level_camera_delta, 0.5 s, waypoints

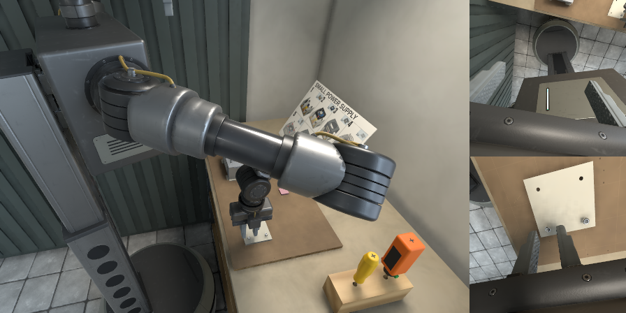R 47 649 460, 0 100 0, 98 0 22, 25. L -176 109 785, 0 100 0, 20 0 -98, 110. Base. Camera 703, 0 62 79, 100 -1 0

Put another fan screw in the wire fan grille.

R500518501499499499500 L500501501 B500500500
